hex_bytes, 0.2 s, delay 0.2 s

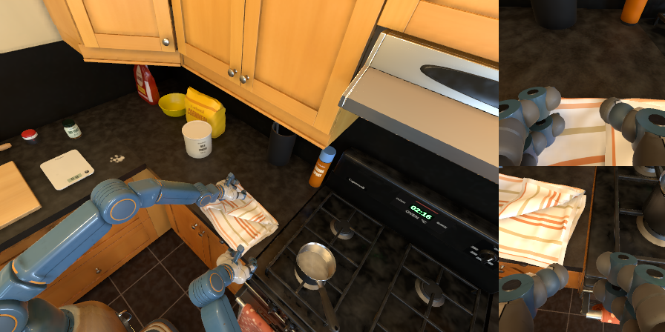R 42 823 310, 45 67 59, 79 0 -61, 24, tips 0 -24 115, 15 23 118, -15 22 117. L 19 867 644, 67 51 54, 68 -11 -73, 34, tips 0 28 115, 15 -28 117, -15 -28 117. Camera 1870, 6 74 67, 100 -8 0

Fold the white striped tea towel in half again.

800800800800800800C978008008008008008008008008007ED8828CB8027BE75CB1A80080E804800800800800800800
